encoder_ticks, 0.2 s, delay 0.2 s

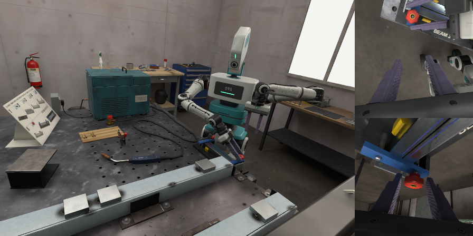R joints 74 3 -89 75 94 -43 152, 452 228 88, -2 72 -69, -100 -3 -1, 48. L joints 123 58 -107 123 111 -92 -118, 359 241 229, 0 1 -100, -1 -100 -1, 48. Torso joints 397. Base. Camera 1529 366 719, -81 -44 -39, -51 85 10
2889,2083,1030,2904,3122,1563,3772,48,3453,2712,836,3447,3307,1007,704,48,397,0,0,2048

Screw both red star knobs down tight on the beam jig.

2896,2087,1034,2912,3121,1558,3780,48,3452,2713,835,3447,3306,1007,704,48,397,0,0,2048
